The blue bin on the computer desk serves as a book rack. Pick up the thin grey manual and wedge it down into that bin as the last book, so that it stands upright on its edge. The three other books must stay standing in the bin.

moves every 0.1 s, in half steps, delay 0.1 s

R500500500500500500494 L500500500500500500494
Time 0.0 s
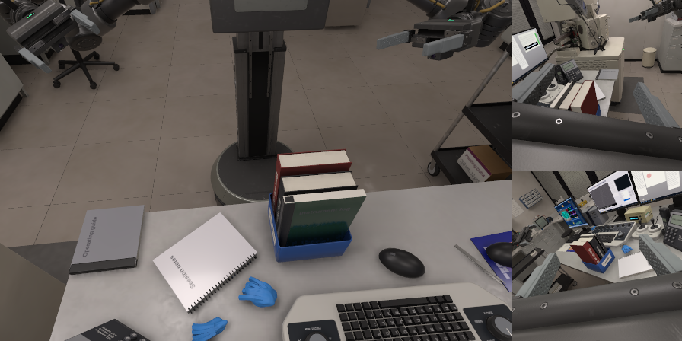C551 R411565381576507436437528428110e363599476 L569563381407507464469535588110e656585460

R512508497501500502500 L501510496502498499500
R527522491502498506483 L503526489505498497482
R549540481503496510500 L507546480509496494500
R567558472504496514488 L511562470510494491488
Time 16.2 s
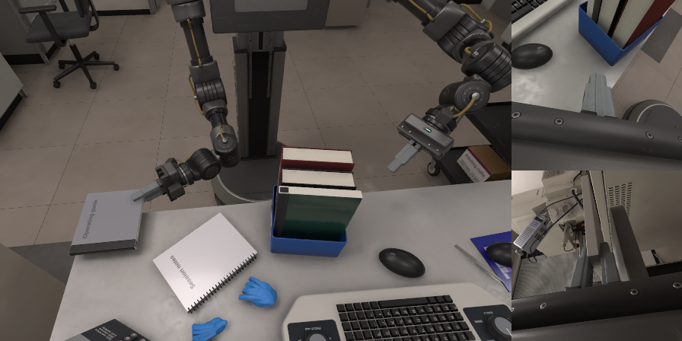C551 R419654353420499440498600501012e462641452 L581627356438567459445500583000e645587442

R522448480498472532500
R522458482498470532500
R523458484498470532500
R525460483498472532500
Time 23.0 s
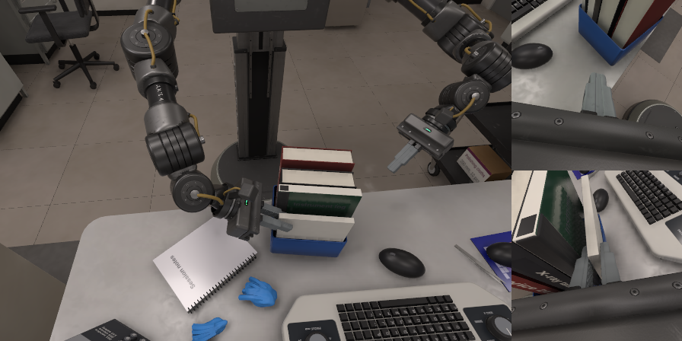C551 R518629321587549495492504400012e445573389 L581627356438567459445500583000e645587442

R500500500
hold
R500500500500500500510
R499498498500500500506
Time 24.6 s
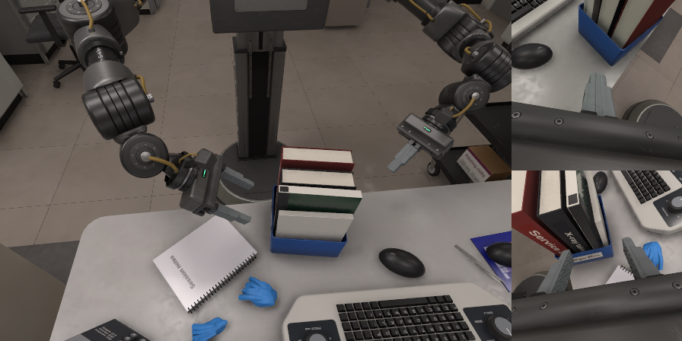C551 R494615327578562496492504400076e419559390 L581627356438567459445500583000e645587442

R471484514503500512500
hold
R498498501
hold
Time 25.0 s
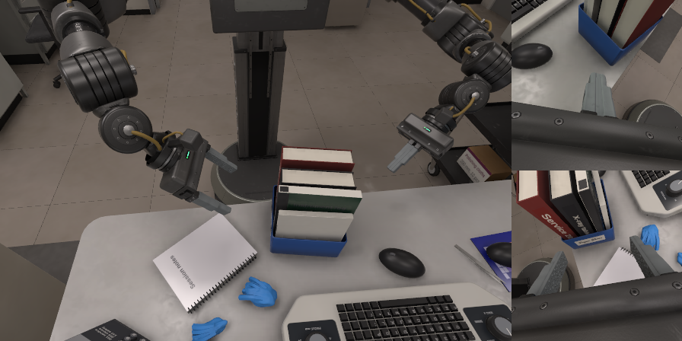C551 R487611330572569497492504400088e413553392 L581627356438567459445500583000e645587442

hold
hold
hold
hold
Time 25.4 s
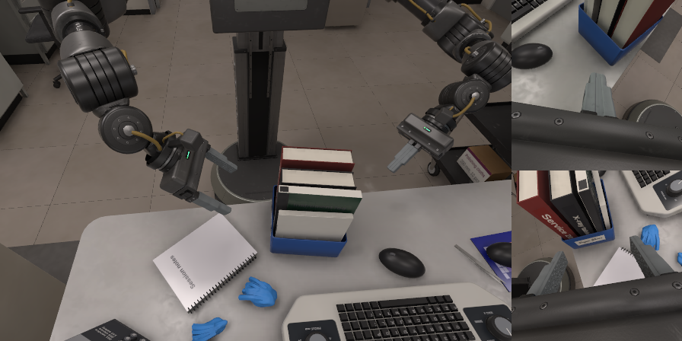C551 R487611330572569497492505400088e414553392 L581627356438567459445500583000e645587442

hold
hold
hold
hold
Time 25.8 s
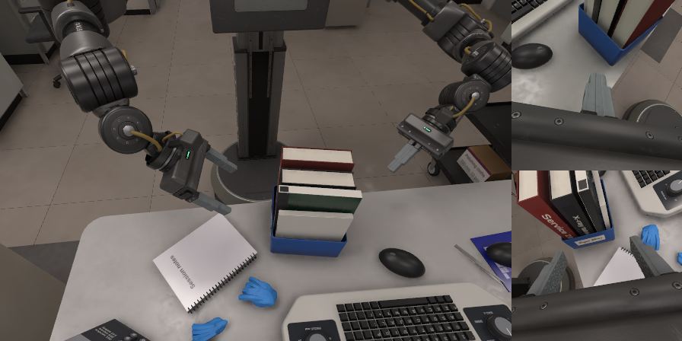C551 R487611330572569497492505400088e414553392 L581627356438567459445500583000e645587442

done
